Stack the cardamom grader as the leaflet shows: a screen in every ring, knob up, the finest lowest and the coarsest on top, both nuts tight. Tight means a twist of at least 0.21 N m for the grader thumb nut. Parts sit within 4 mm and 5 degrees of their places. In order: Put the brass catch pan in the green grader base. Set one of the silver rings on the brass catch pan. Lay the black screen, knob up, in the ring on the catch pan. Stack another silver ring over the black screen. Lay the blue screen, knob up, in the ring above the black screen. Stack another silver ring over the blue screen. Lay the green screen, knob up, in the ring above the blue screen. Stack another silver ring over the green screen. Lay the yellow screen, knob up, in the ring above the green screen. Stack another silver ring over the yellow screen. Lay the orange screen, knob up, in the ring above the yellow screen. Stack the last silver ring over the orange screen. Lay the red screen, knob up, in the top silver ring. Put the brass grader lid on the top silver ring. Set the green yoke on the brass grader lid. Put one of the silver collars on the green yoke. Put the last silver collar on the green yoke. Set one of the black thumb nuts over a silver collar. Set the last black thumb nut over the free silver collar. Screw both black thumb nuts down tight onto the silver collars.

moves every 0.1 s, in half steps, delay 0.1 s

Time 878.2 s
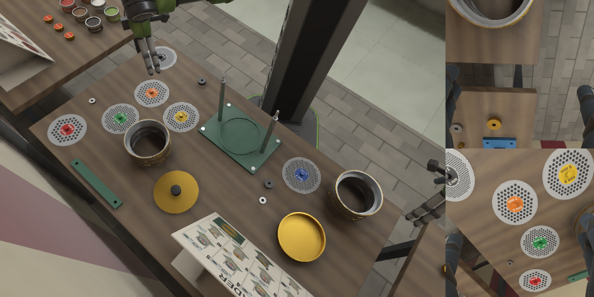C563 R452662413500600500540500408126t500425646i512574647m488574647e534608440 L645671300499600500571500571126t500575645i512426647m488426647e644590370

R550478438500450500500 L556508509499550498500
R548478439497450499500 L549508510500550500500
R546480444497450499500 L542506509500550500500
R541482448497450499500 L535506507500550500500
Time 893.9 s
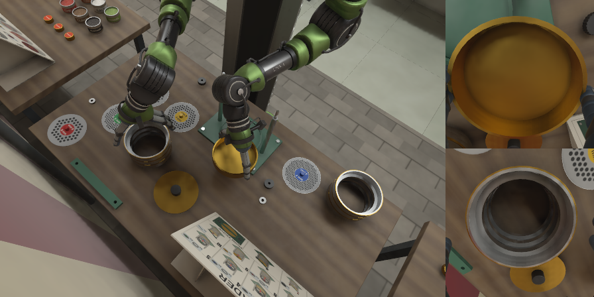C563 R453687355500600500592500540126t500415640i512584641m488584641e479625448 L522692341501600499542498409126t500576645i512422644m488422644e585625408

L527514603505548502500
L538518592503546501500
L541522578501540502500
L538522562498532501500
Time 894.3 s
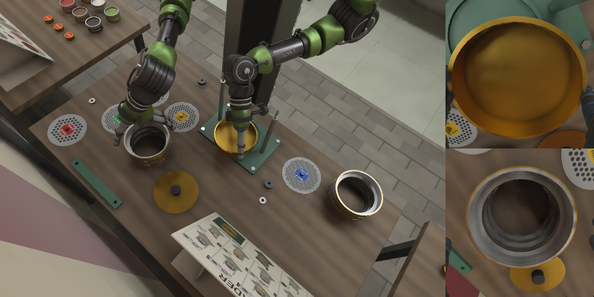C563 R453687355500600500592500540126t500415640i512584641m488584641e479625447 L524694361500600500512500401126t500576645i512422644m488422644e599623413

L527516539500520500500
hold
L506502508
hold
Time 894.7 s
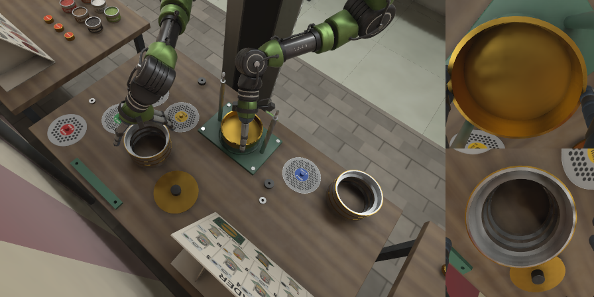C563 R453687355500600500592500540126t500415640i512584641m488584641e479625447 L529697368500600500497500400126t500576645i512422644m488422644e608621415

hold
hold
R499502503500490500500 L501508502
R499506503500482500500 L500520500498500501500
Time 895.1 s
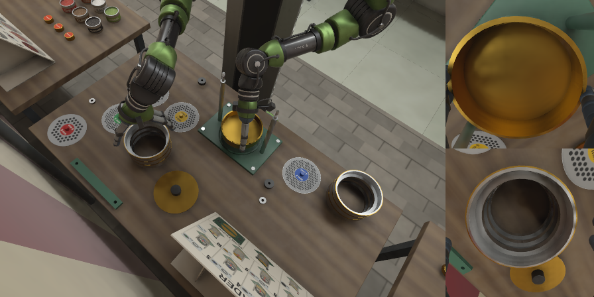C563 R453687355500600500592500540126t500415640i512584641m488584641e479625447 L529697369500600500497500400126t500576645i512422644m488422644e608621415

R499512503 L500528500
R502520504500490500500 L500528500
R502528504 L500524500t500483505i500515505m500515505
R501534502 L500518500
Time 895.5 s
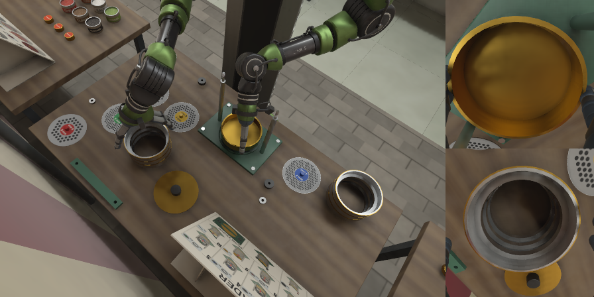C563 R453689355500600500588500547126t500415640i512584641m488584641e480625448 L529702369500600500497500400126t500576645i512422644m488422644e607621415

R501532502 L501514502
R501524502t500504503i500496503m500496503 L501510502t500487505i500511504m500511504
R501514502t500505503i500495503m500495503 L501508502t500496502i500503502m500504502
R501508502t500505503i500494503m500494503 L501504502t500501500i500499499m500499499
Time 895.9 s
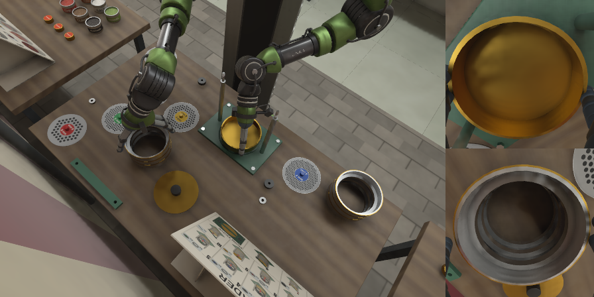C563 R453694355500600500588500547126t500417641i512582642m488582642e479625448 L529705368500600500497500400126t500577644i512423644m488423644e606622414

Rt500506503i500494503m500494503 Lt500501500i500498499m500498499
Rt500505503i500498501m500499500 Lt500502499i500497498m500497498
Rt500502501m500499501 Lt500503498i500496497m500496497
Rt500509504i500493503m500493503 L501498502t500508495i500493496m500493496
Rt500516506i500487505m500487505 L501494502t500506496i500496498m500496498
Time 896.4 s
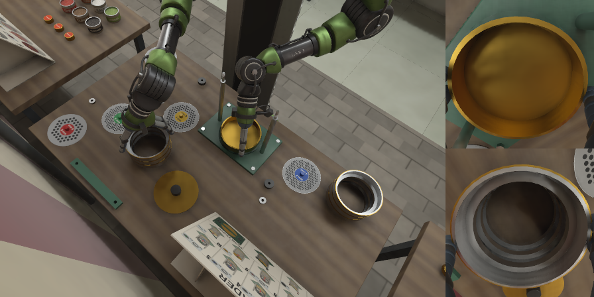C563 R453695355500600500588500547126t500421643i512579644m488579644e479625448 L529705368500600499497499400126t500580643i512419642m488419642e606622414

Rt500518506i500485505m500485505 L501488502i500499500m500499500
R501498502t500519506i500484506m500484506 L501480502
R501492502 L501472502t500495503i500505503m500504503
R501484502i500485505 L507464506i500506503m500505503
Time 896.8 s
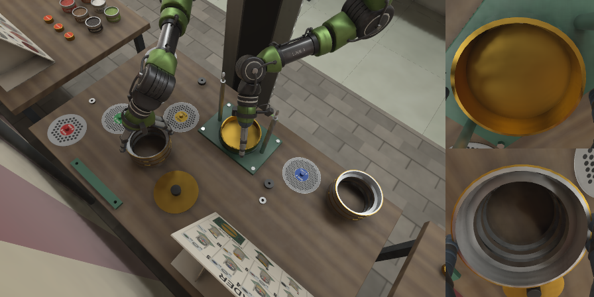C563 R453695355500600500588500547126t500423644i512577645m488577644e479625448 L529703369500600500497500400126t500586639i512416640m488416640e607621414

R501472502 L511458511t500492505i500509505m500509505
R501464502 L520458518498500501500t500493503i500505502m500505502
R503458501 L527458524t500497501i500502501m500504501
R518460501500494500500 L534460529t500498501i500501501m500502501
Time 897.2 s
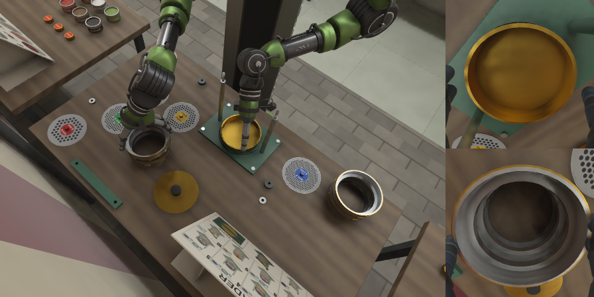C563 R453691355500600500588500547126t500423644i512577645m488577645e480625448 L530697370500600499497499400126t500578644i512423645m488423645e610620415

R538464502500488500500 L539460532t500491502i500509502m500509502
R561472501500480500500 L543460532t500486502m500509502
R581478501500474500500 L545462531t500486501i500511501m500515501
R598484501500468500500 L547464526t500489500i500513500m500513500
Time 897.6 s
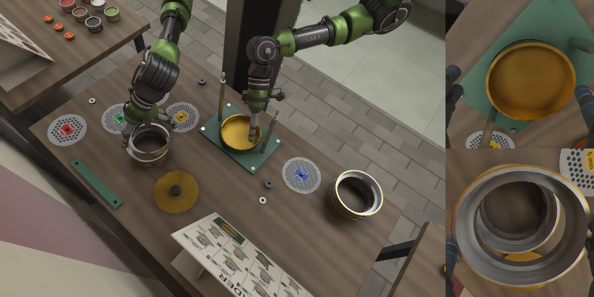C563 R457686355500600500585500552126t500423644i512577645m488577645e480625450 L536691374499600499497499400122t500569646i512430646m488430646e618617416

R610490505500464500500 L550464521t500498501i500504501m500504501
R619494505500460500500 L552464511t500498500i500502500m500502500
R627498508500458500500 L553466502t500492500i500507500m500509500
R634502510499456498500 L555468491t500491499i500511499
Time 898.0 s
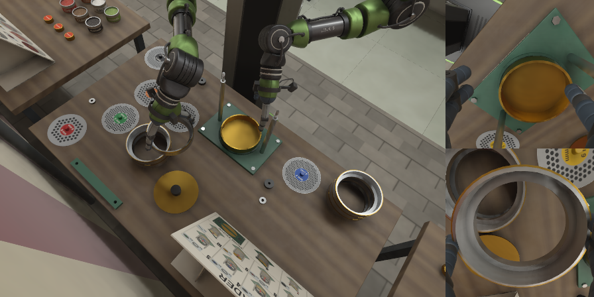C563 R472684355500600500576500565126t500423644i512577645m488577645e478625453 L543686378499600499497499400104t500561646i512439647m488440647e627613417

R635504514499456498500 L553468481t500490500i500511500m500511500
R637508517499456498500 L552470470t500490500i500511500m500505500
R634512521499456498500 L549470462t500493500m500508500
R630518527499458498500 L548472454t500499500i500501500m500502500
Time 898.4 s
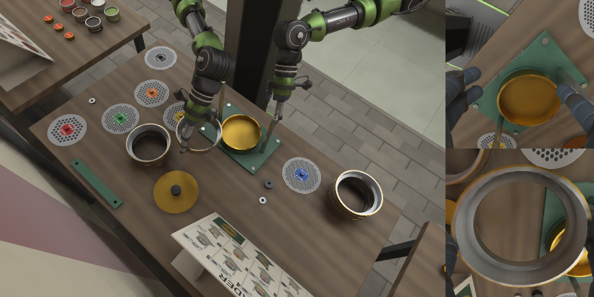C563 R496685357499600500555501584126t500423644i512577645m488577645e477625453 L553680375499600499497499400081t500549646i512451647m488452647e631608427

R623522532501460497500 L546474453500500500500t500495500i500504500m500506500
R611526539501464497500 L542476450t500497500m500503500
R599530541501468497500 L540478449t500489500i500512500m500511500
R580534543501474497500 L538478450t500489500i500512500m500512500
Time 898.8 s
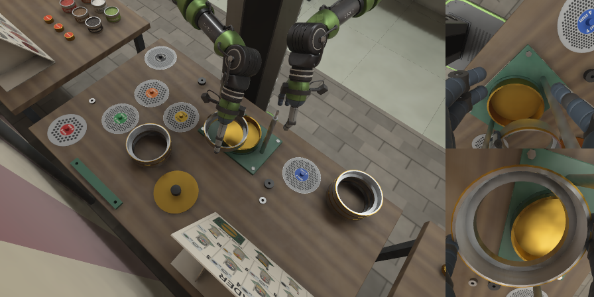C563 R517688362499600500534501594126t500423644i512577645m488577645e476625450 L560676368499600500497500400070t500543646i512456647m488457647e622607445

R560534540501478497500 L535480453t500488500i500512500m500512500
R536524529 L529484460499500498500t500487500i500512500m500512500
R518512517 L522488469t500488500i500512500m500512500
L513494479t500495498i500503499m500504499
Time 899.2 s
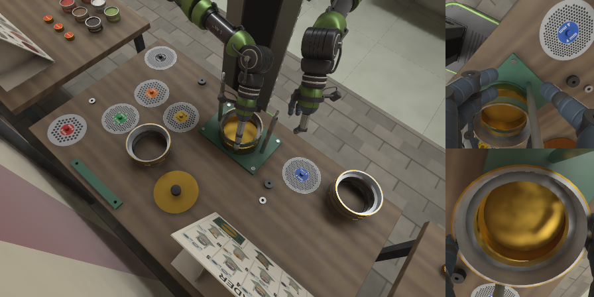C563 R528694368500600500521500598126t500423644i512577645m488577645e476625450 L566672360499600500497500400043t500530646i512470647m488470647e607608453

Lt500490497i500508498m500508498
Lt500498500i500501500m500501500
Lt500493499i500506499m500505499
L501498502t500502501i500501501m500501501
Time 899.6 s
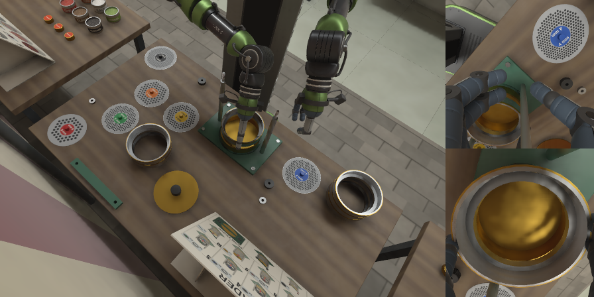C563 R529694369500600500521500598126t500423644i512577645m488577645e476625450 L568672357500600500497500400024t500520644i512478646m488478646e603609454

Lt500497500i500503500m500503500
R498502501 L499502509500502500500t500503501i500500501m500500501
R498508501 L500508522500508500500
R499514503499498498500 L500514537500516500500
R499516503 L498520553500522500500
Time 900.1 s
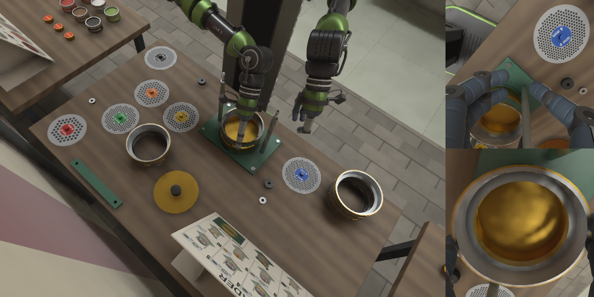C563 R529695369500600500521500598126t500423644i512577645m488577645e476625450 L568672358500600500496500400023t500520645i512480647m488480647e604609454

R499516503 L497526566502526499500
R498514501 L495530578502532499500
R500510500t500509503i500492503m500492503 L494534585503534501500
R500506500t500501500i500500501m500500501 L491534588503536501500
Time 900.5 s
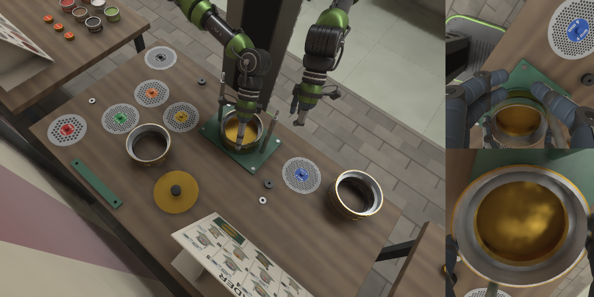C563 R529698369501600500520500598126t500423644i512577645m488577645e476625450 L568676368500600500482500402025t500521645i512480647m488480647e612603459

Rt500499499i500502499m500502499 L489532584503536501500
Rt500498499i500503498m500503498 L490528571502532499500
Rt500497498i500503497m500503497 L491524558502526499500
Rt500495497i500504497m500505497 L490520549502522499500
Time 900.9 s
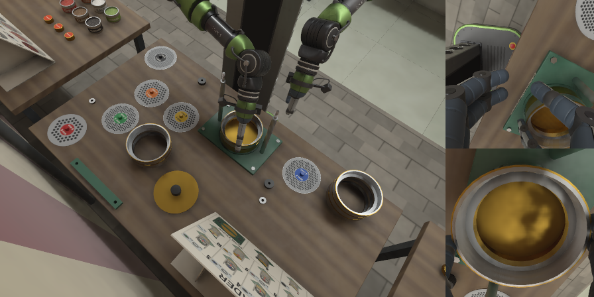C563 R529698369501600500520500598126t500421643i512579644m488580644e476625450 L566681381500600501463501407025t500521645i512480647m488480647e633596451

L489516546502522499500
Rm500502499 L486516545502522499500
Rt500498499 L483516544502522499500
Ri500501500 L481516544500520500500
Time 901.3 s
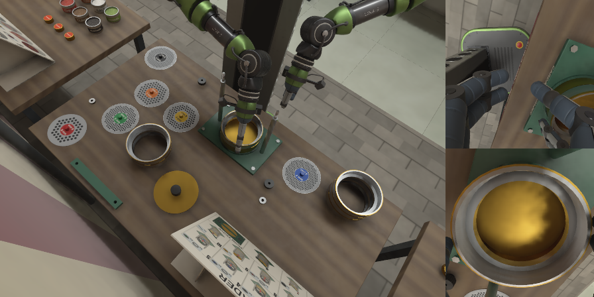C563 R529699369501600500520500598126t500416640i512583641m488584641e476625450 L565685389501600502451503413025t500521645i512480647m488480647e650595421

L480516545500520500500
R498498501 L476518551502526499500
R498494501 L464522565504534498500
R499486503 L449526577505540496500
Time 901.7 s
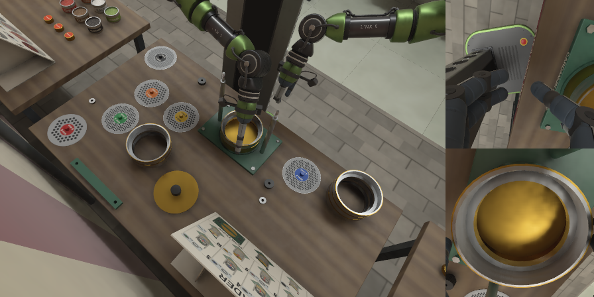C563 R529699369501600500520500598126t500415639i512584641m488584641e476625450 L562687396501600502441503419025t500521645i512480647m488480647e646597384

R499476503 L436528580504544494500
R495466498500502500500 L424528579504544494500
R487460490502506499500 L414526574503542497500
R476460473504512498500 L404526572502540499500
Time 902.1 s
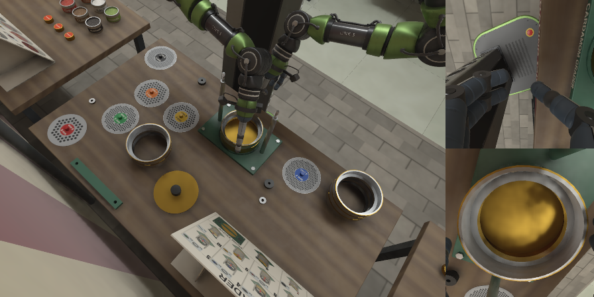C563 R529696369501600500520500598126t500415639i512584641m488584641e476625450 L554691406504600504426506433025t500521645i512480647m488480647e631605374

R461466451504516500500 L396524567501538502500
R447474429503520501500 L388522565500536504500
R434484413501524502500 L384520565498532505500
R425492401498526501500 L381518564497530508500
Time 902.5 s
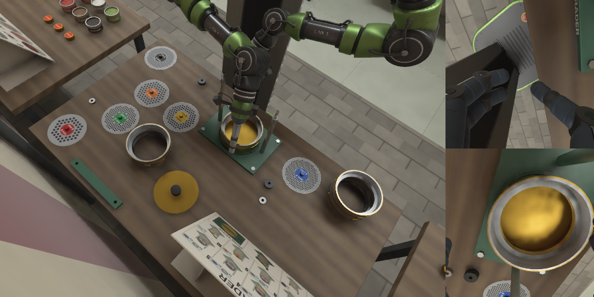C563 R523690362501600502528498596126t500415639i512584641m488584641e478625448 L536696419506600503412507454025t500521645i512480647m488480647e619615383

R418498391498528501500 L380516565497528508500
R414504386498528501500 L378512565497528510500
R413508382499530503500 L376510566499526509500
R413512382499530503500 L374510567499522507500
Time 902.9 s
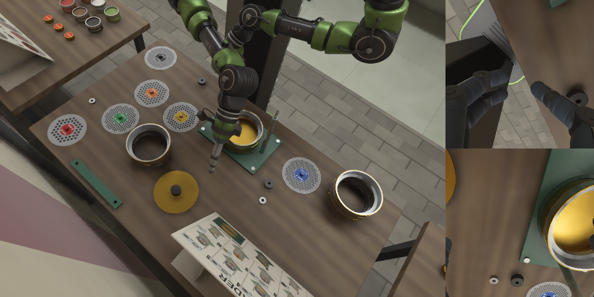C563 R511689344502600502542498591126t500415639i512584641m488584641e483625438 L517699429502600501405502469025t500521645i512480647m488480647e604622393

R415514383497528503500 L373508565499520507500
R418514389497526503500 L371506566500518504500
R422514396497524503500 L371502564500518504500
R432512407497522503500 L370500562499516503500
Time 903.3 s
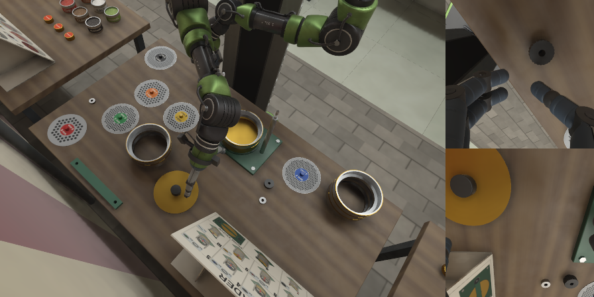C563 R498691327501600501555498584126t500415639i512584641m488584641e485622422 L498701439499600500402499480025t500521645i512480647m488480647e587625403

R442510422498518501500 L374498561501514502500
R457506444498514501500 L379498558500510500500
R476504467 L385496556500510500500
L392496553500508500500
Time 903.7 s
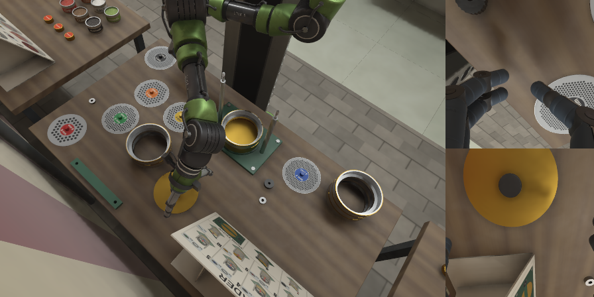C563 R486694311500600501565499576126t500415639i512584641m488584641e485616407 L475701450498600500401498489025t500521645i512480647m488480647e567624413

L401496549502506499500
L413498542501504497500
R501498502 L429498533
L448498526500502500500
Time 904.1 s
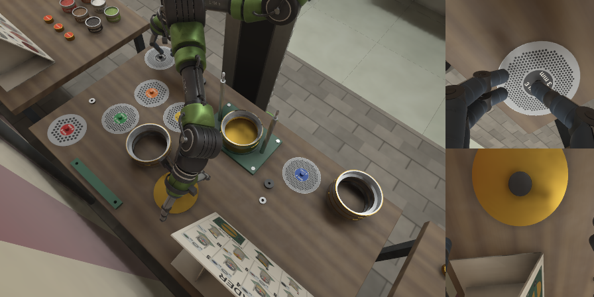C563 R485694309500600500566500575126t500415639i512584641m488584641e485615405 L458701458499600500400500493025t500521645i512480647m488480647e549617422

hold
L488498507
hold
hold
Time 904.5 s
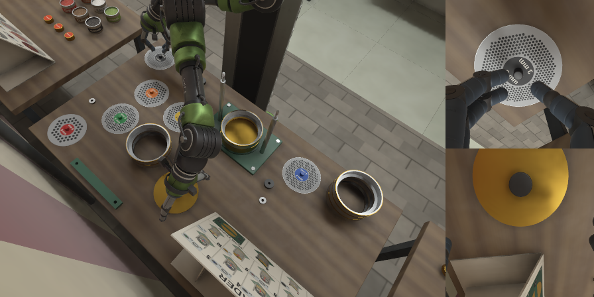C563 R485694309500600500566500575126t500415639i512584641m488584641e485616405 L451701461500600500400500494025t500521645i512480647m488480647e540613426

hold
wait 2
R503498501
R504498500
hold
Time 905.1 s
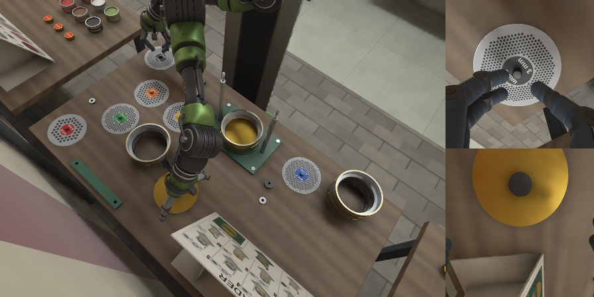C563 R485694309500600500566500575126t500415639i512584641m488584641e485616405 L451701461500600500400500494025t500521645i512480647m488480647e540613426

hold
hold
L503510501
L503524501500502500500
L503536501
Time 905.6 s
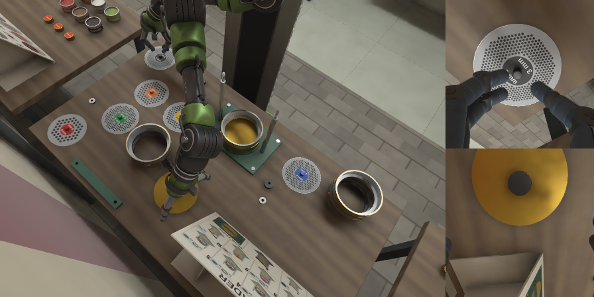C563 R485694309500600500566500575126t500415639i512584641m488584641e485615405 L451701461500600500400500494025t500521645i512480647m488480647e540613426

L503540501
L503534501
L503526501t500496500i500505500m500504500
L501516502500500500500t500495500m500505500
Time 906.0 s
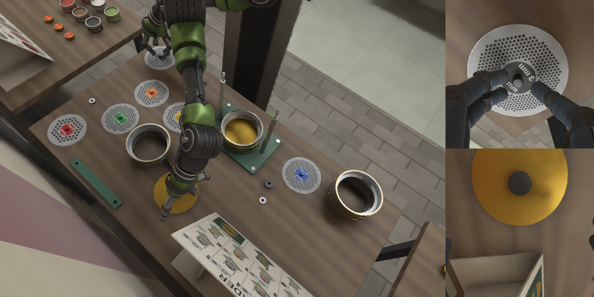C563 R485694309500600500566500575126t500415639i512584641m488584641e485615405 L451707461500600500400500495025t500521645i512480647m488480647e537610428

L503510501i500505500m500505500
Lt500495500i500506500m500505500
Lt500495500i500505500m500505500
Lt500495500i500506500m500505500
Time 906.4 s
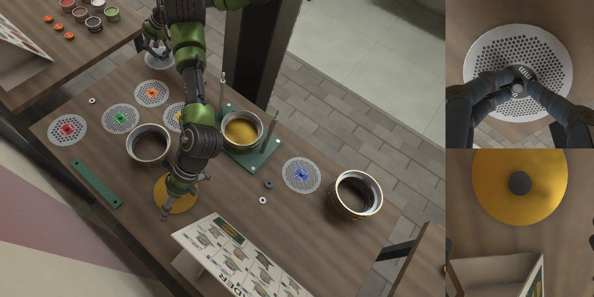C563 R485694309500600500566500575126t500415639i512584641m488584641e485615405 L451710461500600500400500495014t500516645i512485647m488485647e535609429

Lt500495500i500506500m500506500
Lt500501500i500506500m500506500
Lt500501500i500501500m500506500
L503496501t500497499i500503499m500501499
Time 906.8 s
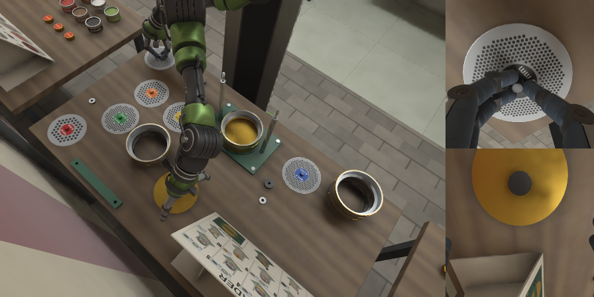C563 R485694309500600500566500575126t500415639i512584641m488584641e485615405 L451710461500600500400500495005t500512646i512490647m488491647e535609429

L502492499t500494498i500503498m500501498
L500482500
L504474498500498500500m500502499
L520466490500494500500
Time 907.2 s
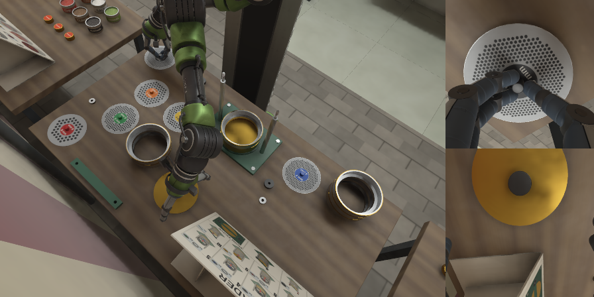C563 R485694309500600500566500575126t500415639i512584641m488584641e485616405 L451709461500600500400500495004t500512645i512491647m488491646e536610429

L540462477500490500500
L565460463500486500500
L583460449500480500500
L598462438500476500500
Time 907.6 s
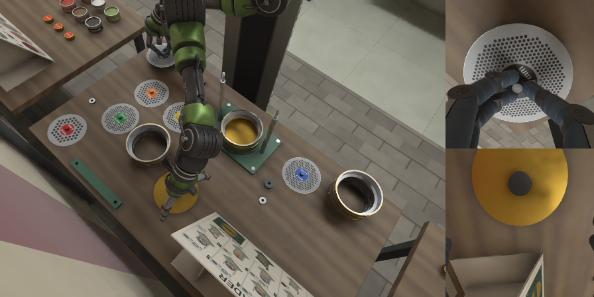C563 R485694309500600500566500575126t500415639i512584641m488584641e485616405 L456703458500600500400500490004t500512645i512491647m488491646e546616424

L608462432500472500500
L617464426500468500500
R499498503 L620466423499466498500
R489496515 L620470418497462499500
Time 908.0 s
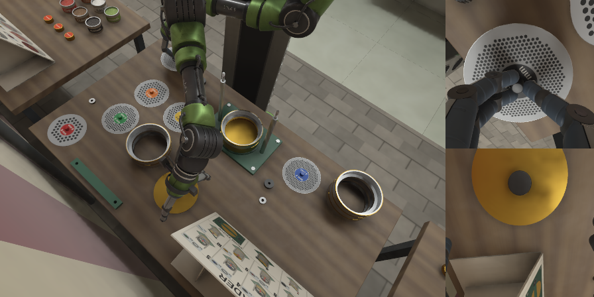C563 R485694309500600500566500575126t500415639i512584641m488584641e485616405 L472697447500600501403500475004t500512645i512491647m488491646e565623414

R478494531 L620472418497462499500
R462492550502502499500 L621476416497460499500
R451490565 L618476415500458500500
R442488580 L617478411500458500500
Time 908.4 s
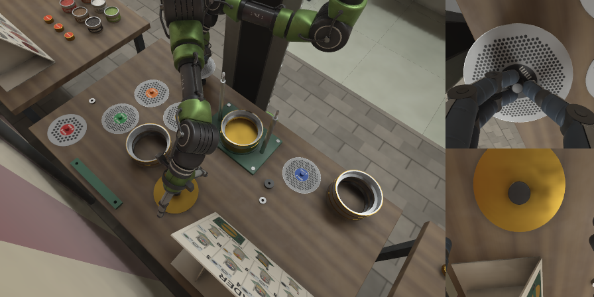C563 R482694313500600500566500575126t500415639i512584641m488584641e484618409 L492692433500600500410500455004t500512645i512491647m488491646e585625404

R436488591 L614478408499458498500
R433488599 L612480404499458498500
R430488604 L609482401499458498500
R430490604 L602484395499458498500
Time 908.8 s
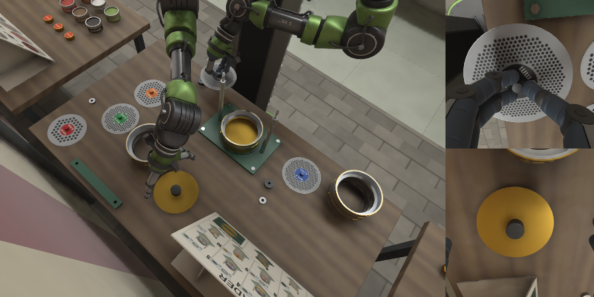C563 R472692326501600501567499575126t500415639i512584641m488584641e480623424 L511689418500600501424500435004t500512645i512491647m488491646e604622397

R432494604 L593484390497458499500
R436498598 L581486387497460499500
R440502592 L567488384498462501500
R449510577499498503500 L545494384498464501500
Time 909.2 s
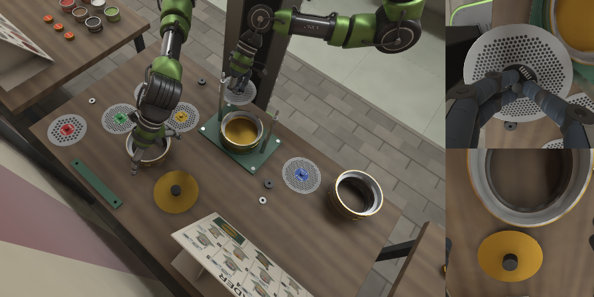C563 R461691343501600501567499574126t500415639i512584641m488584641e479625441 L527686400500600501441501419004t500512645i512491647m488491646e621617398

R459516564 L526498385498464501500
R474514541 L503504393497468499500
L485510400497470499500
L475518417497476499500
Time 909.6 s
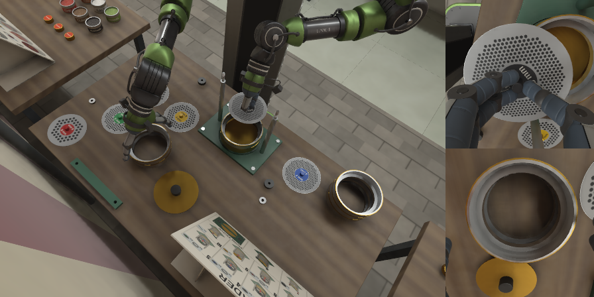C563 R454693354500600500566500575126t500415639i512584641m488584641e480625451 L533686381500600501459501409004t500512645i512491647m488491646e623615414

L473524435498480501500
L483518459
L492510480
hold
